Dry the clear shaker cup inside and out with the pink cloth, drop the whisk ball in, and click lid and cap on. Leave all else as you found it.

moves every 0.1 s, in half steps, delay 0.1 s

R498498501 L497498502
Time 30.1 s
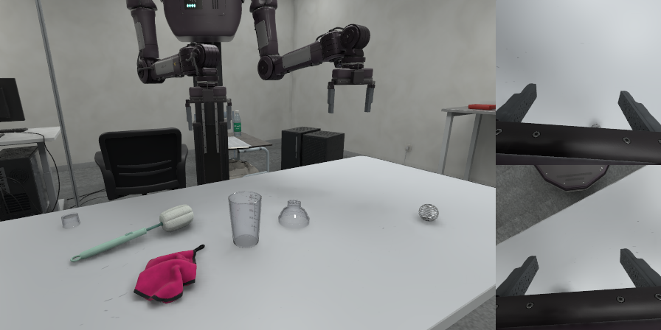C516 R470534477500600500599500511110e408485543 L581523478500600500599500511110e525484548

B503498503
B510492510
L497498500 B519485519
B529478529
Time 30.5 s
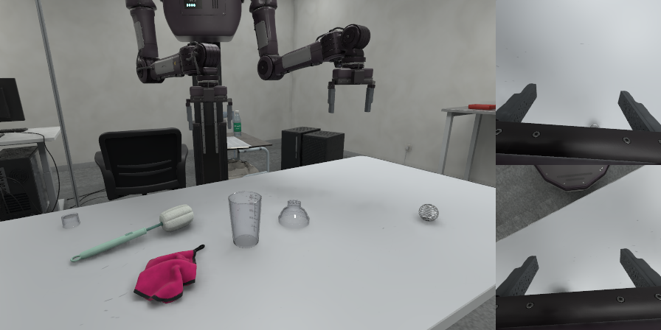C516 R471533475499600500599501514110e407485540 L582523479500600500599500514110e524484547

R494502495 B537473537
B544468543
B548465547
B550464550
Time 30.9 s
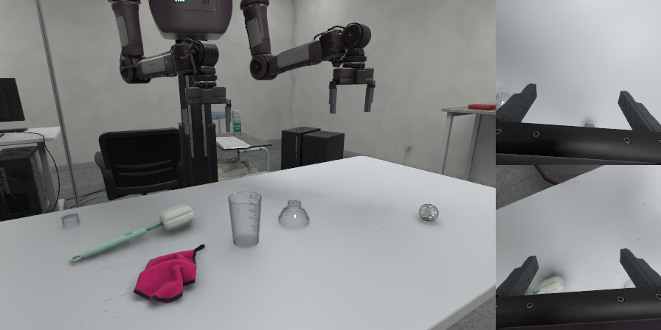C516 R471534458500600500597500525110e402485518 L581522474500600500597500525110e517484537

B550465550
B549466548
B544468544
B538472538
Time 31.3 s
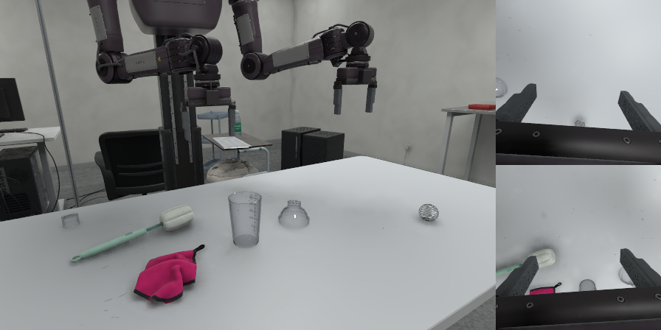C516 R476534437500600500592500539110e398485486 L582523470500600500592500539110e509484522

B531477531
B523483523
B513490513
hold
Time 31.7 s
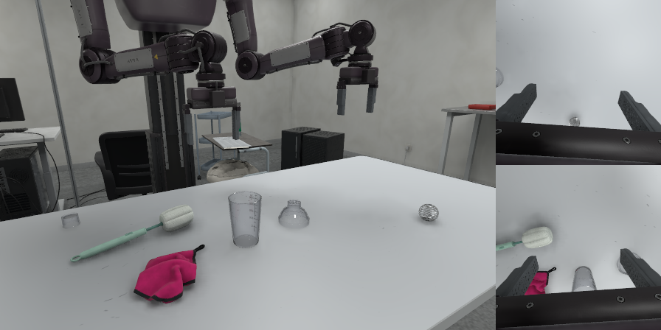C516 R480534425500600500588500547110e398485465 L582522467500600500588500547110e505484512

hold
R491512472497480500460 L474506482497510500460 B500500500
R481530432496460498500 L448516452497520500460
R473544402498454497500 L427522427499524498460
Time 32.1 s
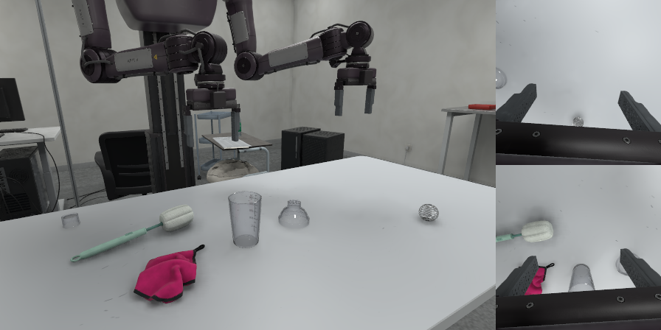C516 R479536422500600499583501556110e398485463 L579524465500600499590501543110e503484511

R471550392498454497500 L417522417499524498460
R471550392494454499500 L412524421497524500460
R469548396493454498500 L413526425494524499460
R469546396493454498500 L414526427494524499460
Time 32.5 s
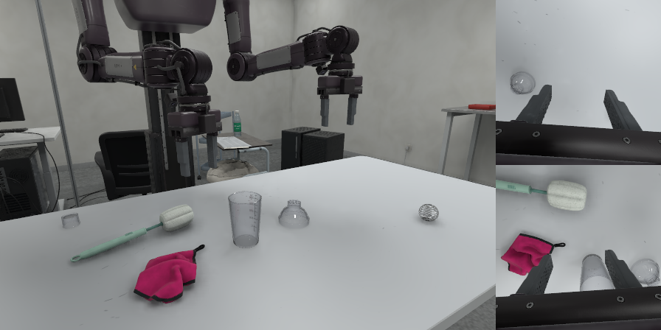C516 R473547398502600497558502581070e401484457 L561529447500600498597500525069e497485512

R470548395493452498500 L413524425497524500460
R471548392493454500500 L414524423497524500471
R472548393493454500500 L415526421494524499500
R473542405493454500500 L415526421494524499500
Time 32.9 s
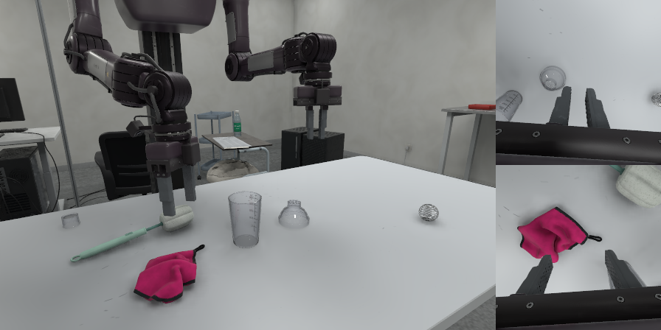C516 R467558375504600494526505597070e403480441 L543535430500600495600500507018e495485511

R478532424493458500500 L414524423496524498500
R486516458494474499500 L415524424496524498500
L416524426496524498500
L415524424496524498500
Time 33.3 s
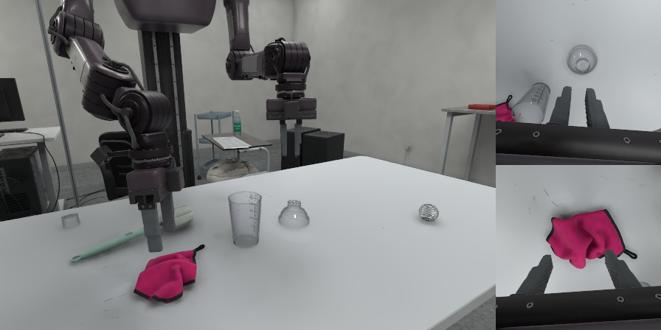C516 R463565361506599492500508600070e405473426 L524542412501600493599498489018e496484505

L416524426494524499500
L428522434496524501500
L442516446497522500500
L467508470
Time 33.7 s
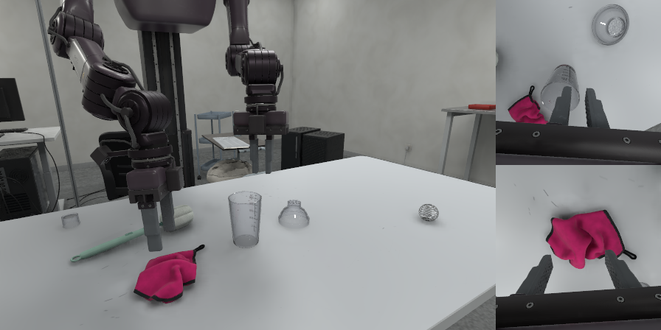C516 R463564361506599491501509600070e405473426 L507547397500600490596497471018e496481494

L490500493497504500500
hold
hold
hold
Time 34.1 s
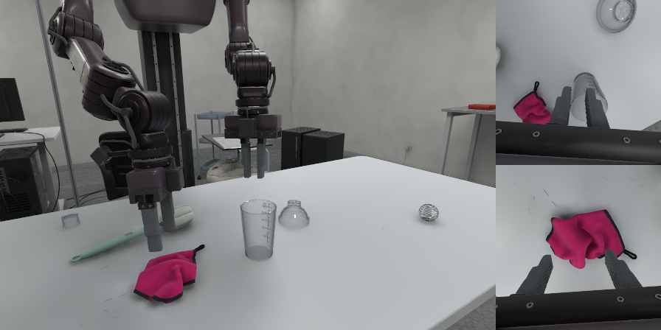C516 R463564361506599491501509600070e405473426 L504547394501599489594496467018e496480490

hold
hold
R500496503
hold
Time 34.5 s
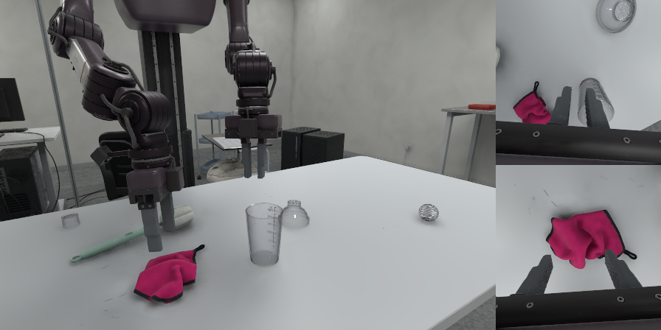C516 R463564361506599491501509600070e405473426 L504548394500599489595496468018e496480490

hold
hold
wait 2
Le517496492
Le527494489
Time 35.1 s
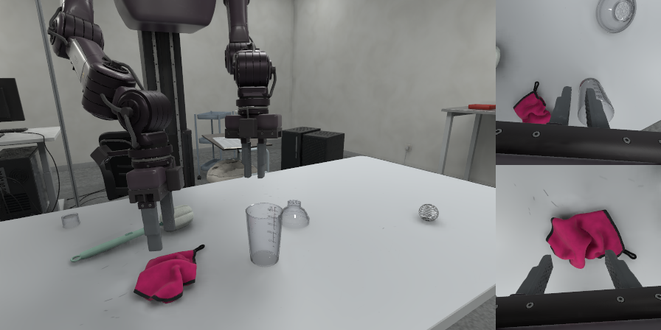C516 R463564361506599491501509600070e405473426 L504548394500599489595496468018e496480490

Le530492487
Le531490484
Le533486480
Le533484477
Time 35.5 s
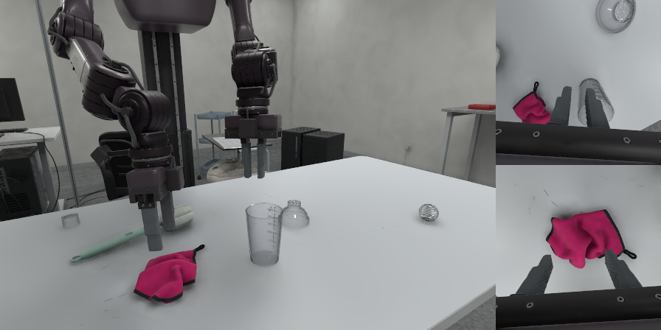C516 R463564361506599491501509600070e405473426 L504548394501599489594496468018e502479489

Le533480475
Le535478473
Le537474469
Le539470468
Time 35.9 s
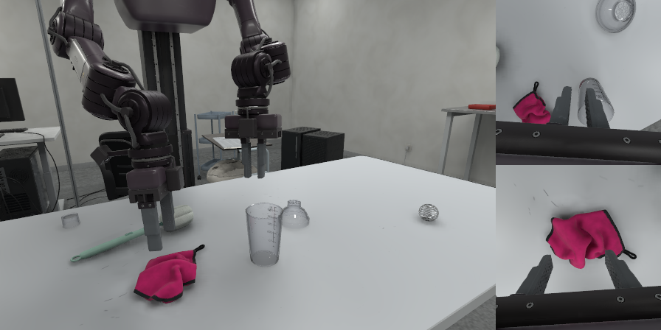C516 R463564361506599491501509600070e405473426 L504548394501599489594496467018e509475485

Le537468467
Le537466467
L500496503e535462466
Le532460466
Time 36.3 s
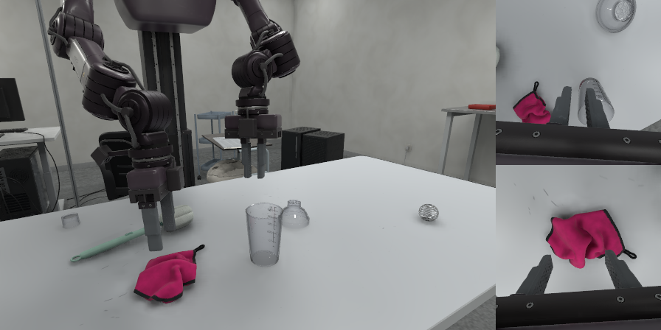C516 R463564361506599491501509600070e405473426 L504548394501599489594496467018e518469480

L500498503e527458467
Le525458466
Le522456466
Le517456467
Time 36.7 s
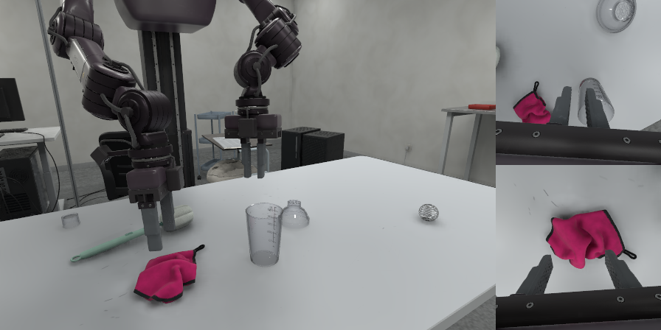C516 R463564361506599491501509600070e405473426 L504548394501599489595496468018e525461474

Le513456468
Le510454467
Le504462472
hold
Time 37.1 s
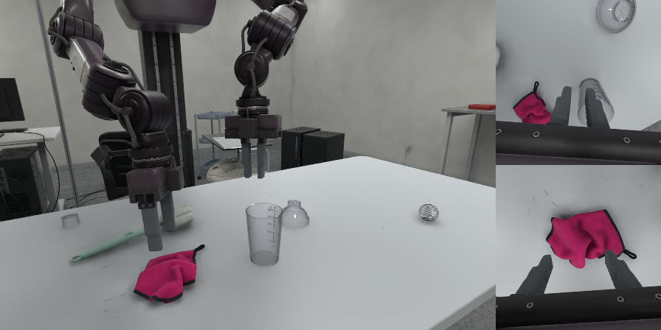C516 R463564361506599491501509600070e405473426 L504548394501599489595496468018e529452468

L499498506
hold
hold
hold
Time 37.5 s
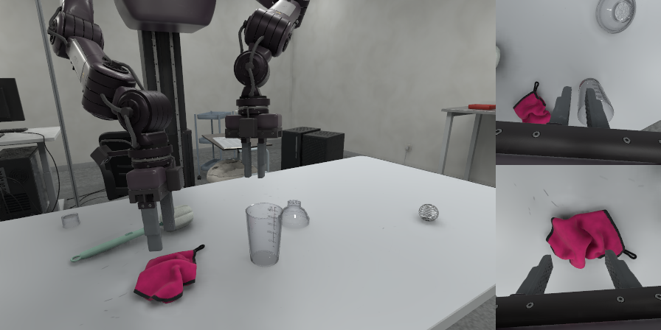C516 R463564361506599491501509600070e405473426 L504547395500599489595496468018e530449467

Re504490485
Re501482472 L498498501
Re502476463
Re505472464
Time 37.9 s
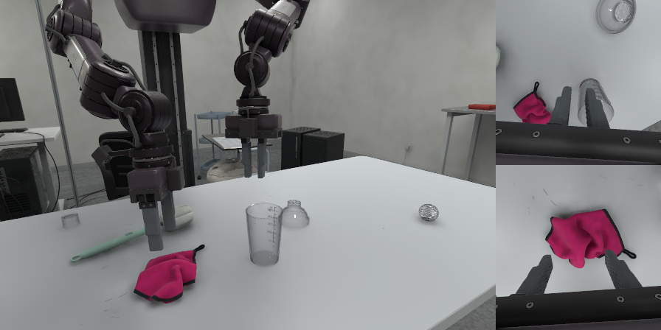C516 R463564361506599491501509600070e404472424 L504547395500599489595496468018e530450467

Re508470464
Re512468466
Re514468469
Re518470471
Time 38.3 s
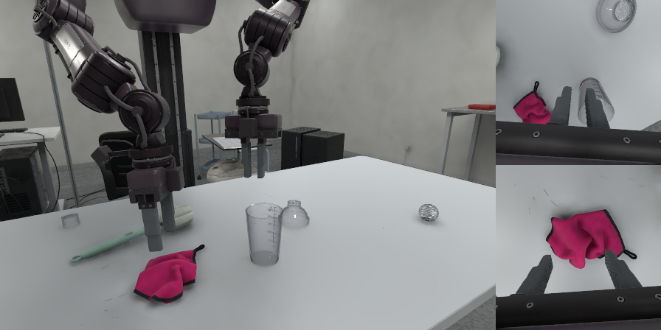C516 R463564361506599491501509600070e404467417 L504547394500599489595496468018e530450467

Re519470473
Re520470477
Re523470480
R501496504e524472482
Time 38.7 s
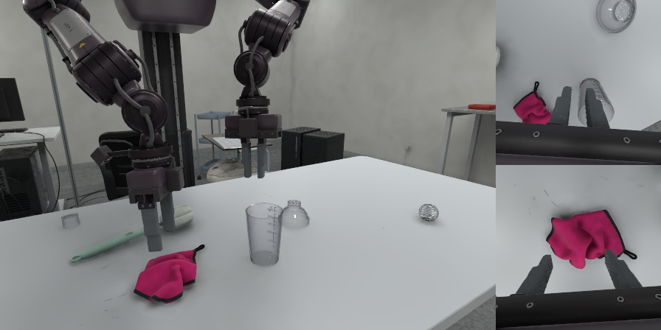C516 R463564361506599491501509600070e406461411 L504547394500599489595496468018e530450467

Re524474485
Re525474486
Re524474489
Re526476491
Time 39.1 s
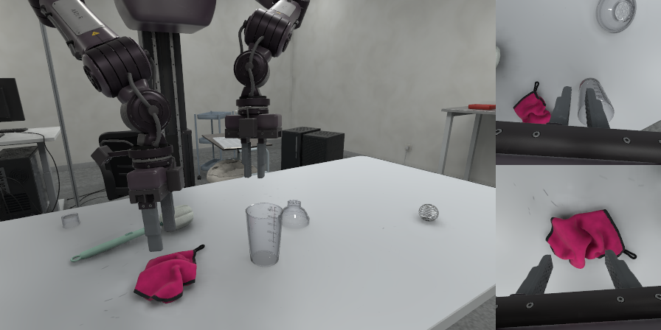C516 R463564361506599491501509600070e408456407 L504547394500599489595496468018e530450467

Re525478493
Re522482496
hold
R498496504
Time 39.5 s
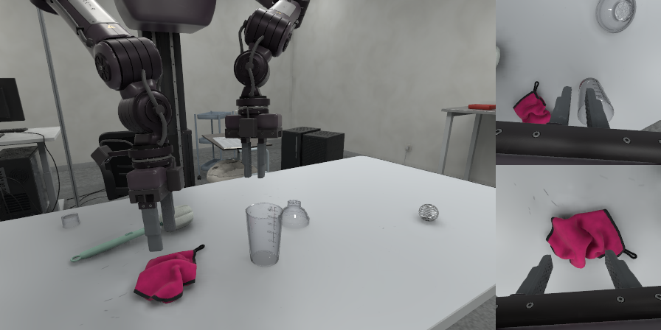C516 R463564361506599491501509600070e411451405 L504547394500599489595496468018e530450467

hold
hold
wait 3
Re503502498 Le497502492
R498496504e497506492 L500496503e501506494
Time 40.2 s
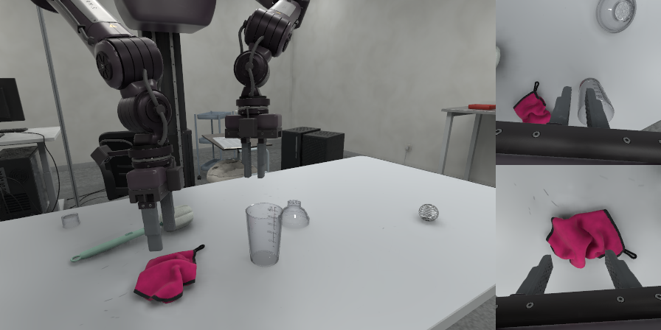C516 R463564361506599491501509600070e411451404 L504547394500599489595496468018e530450467

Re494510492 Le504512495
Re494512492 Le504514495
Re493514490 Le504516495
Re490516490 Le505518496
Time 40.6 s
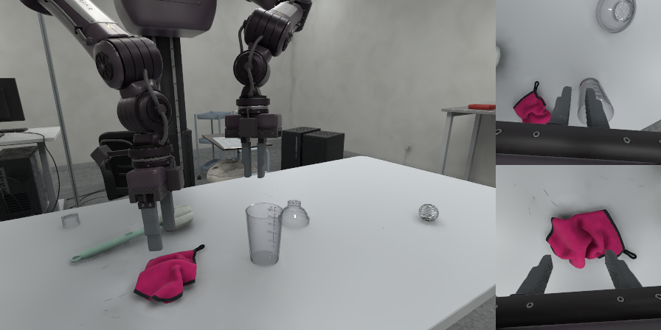C516 R463564361506599491501509600070e407452402 L504547394500599489595496468018e532452467

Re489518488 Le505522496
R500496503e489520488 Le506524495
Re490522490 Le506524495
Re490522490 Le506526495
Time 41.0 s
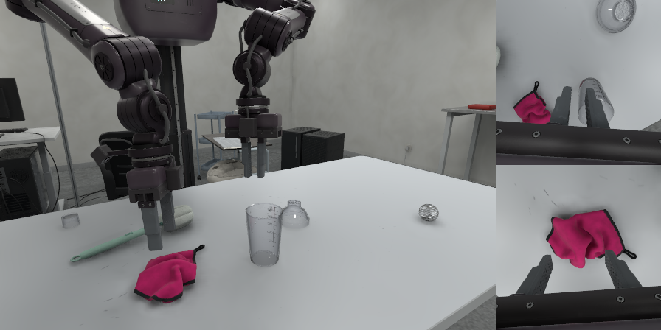C516 R463564361506599491501509600070e403456399 L504547394500599489595496468018e534457467

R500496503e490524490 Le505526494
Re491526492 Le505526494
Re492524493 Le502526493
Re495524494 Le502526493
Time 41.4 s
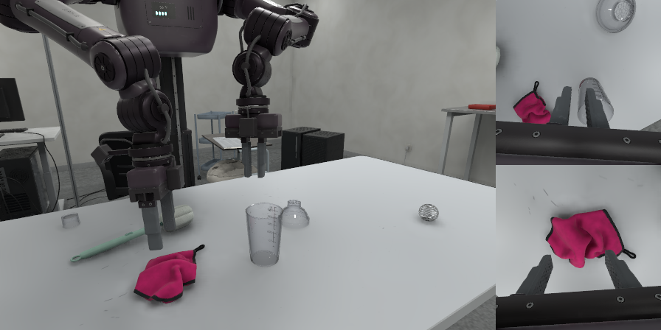C516 R463564361506599491501509600070e399461397 L504547394500599489594496468018e537463467

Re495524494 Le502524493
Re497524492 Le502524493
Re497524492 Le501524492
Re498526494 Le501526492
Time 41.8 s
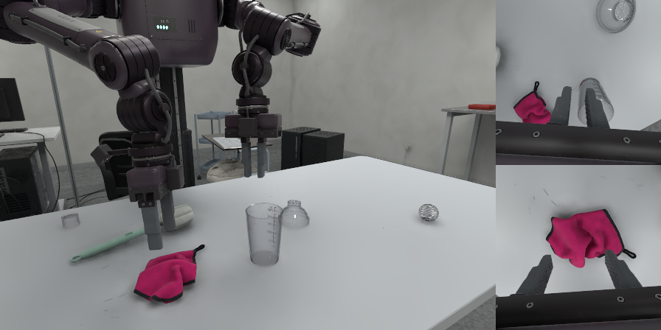C516 R463564361506599491501509600070e396466395 L504547395500599489594496468018e538468466

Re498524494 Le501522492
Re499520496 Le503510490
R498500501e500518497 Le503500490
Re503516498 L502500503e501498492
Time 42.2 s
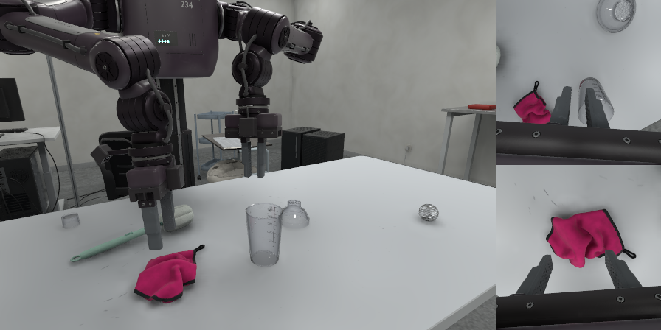C516 R463564361506599491501509600070e394471393 L504547394500599489595496468018e540473465

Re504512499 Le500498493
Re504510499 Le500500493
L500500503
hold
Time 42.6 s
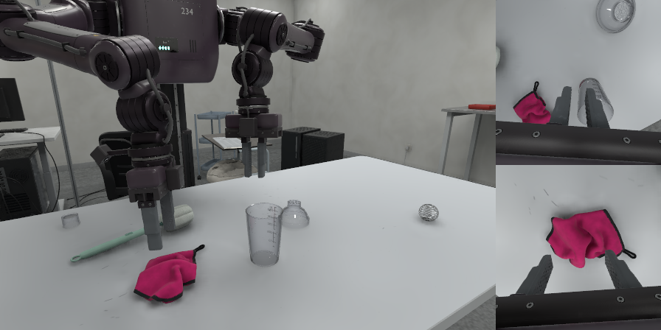C516 R463564361506599491501509600070e393474393 L504547394500599489595496468018e541472465

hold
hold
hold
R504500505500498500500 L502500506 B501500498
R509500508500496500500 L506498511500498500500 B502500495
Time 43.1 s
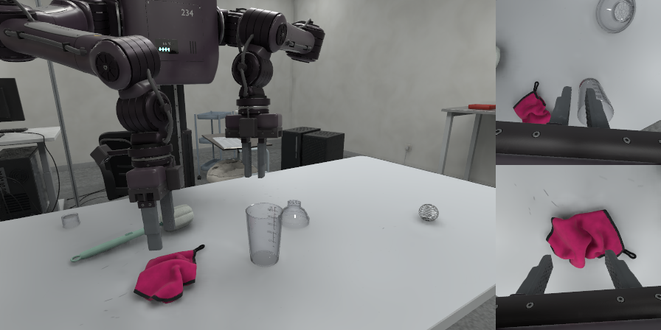C516 R463564361506599491501509600070e393474393 L504547395500599489595496468018e541472465

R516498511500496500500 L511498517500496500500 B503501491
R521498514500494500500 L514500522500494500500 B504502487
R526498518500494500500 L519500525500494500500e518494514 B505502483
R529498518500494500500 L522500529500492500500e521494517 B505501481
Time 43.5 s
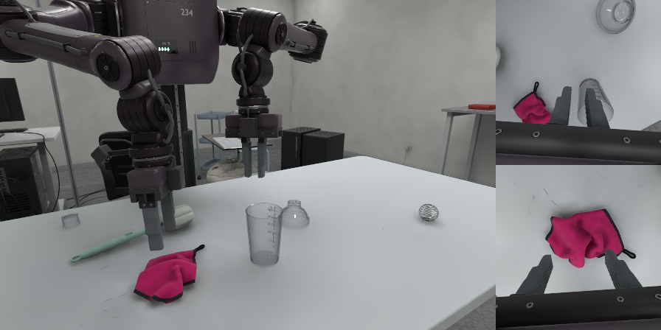C516 R463564361506599492500508600070e393474393 L504547395500599489595496468018e543473463

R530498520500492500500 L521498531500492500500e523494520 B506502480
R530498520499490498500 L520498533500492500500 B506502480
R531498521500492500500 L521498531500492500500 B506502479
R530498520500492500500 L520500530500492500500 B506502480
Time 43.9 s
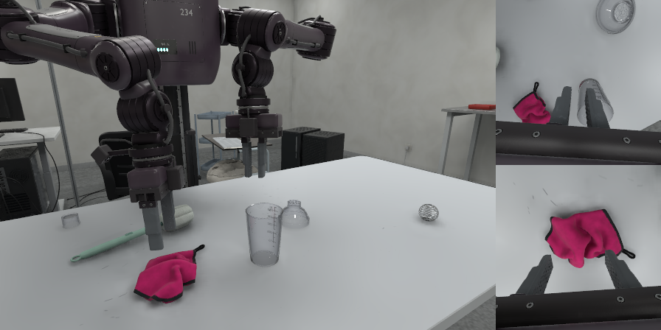C516 R463564361506599491500509600070e393475394 L504547395500599489595496468018e548471460

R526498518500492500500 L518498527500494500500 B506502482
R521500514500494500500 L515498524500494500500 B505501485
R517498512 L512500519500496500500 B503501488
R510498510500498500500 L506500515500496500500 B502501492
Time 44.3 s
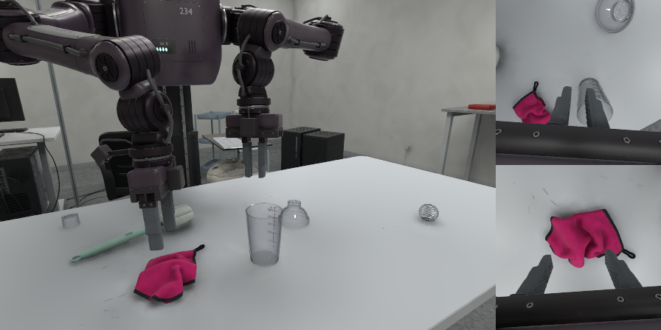C516 R463564361506599492500508600070e393475395 L505547394500599489594496467018e552472457

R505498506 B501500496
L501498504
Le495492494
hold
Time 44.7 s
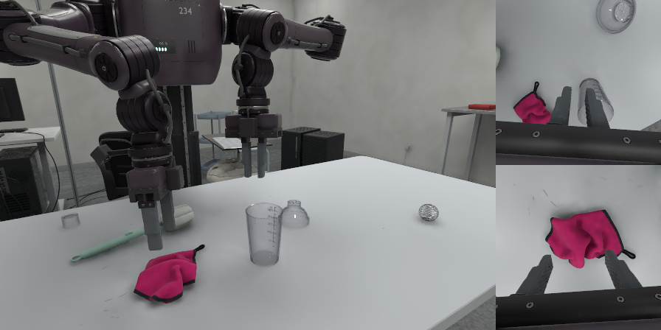C516 R463564361506599492501508600070e393475395 L504547395500599489595496468018e553472456

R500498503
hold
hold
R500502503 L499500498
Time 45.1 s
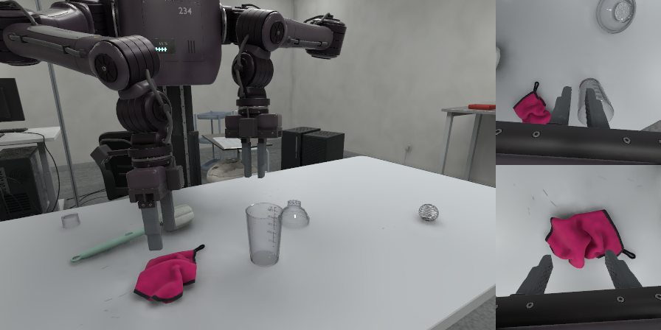C516 R463564361506599492501508600070e393475395 L504547395500599489595496468018e553471456

R500528503504502502500 L503506480504500499500e482486476
R500556503509502506500 L506514458508500501500e467470457
R500566503510502507500 L510518434508500501500e452458443
R500560503508502507500 L513522425510500500500e434458437
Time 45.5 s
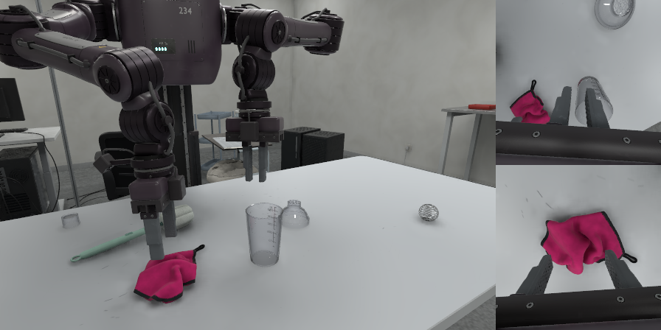C516 R463570362504600495502505600070e398478396 L505549390500600492595497468018e550468451

R498548504505502504500 L512518430509500498500e426464443
R498536504 L507516447507500500500e427478450
R498520504500500500500 L504528472e449500469
L502544493
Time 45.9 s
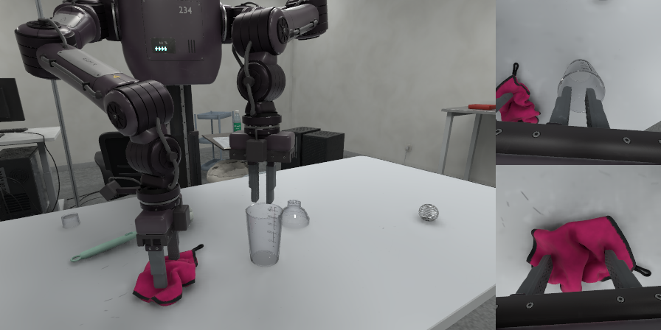C516 R463582361501600500503500600070e406482399 L508554375500600500594500467018e535460439

L502552503
L501554504
L498548504
R497498502500500500490 L498536504500500500528
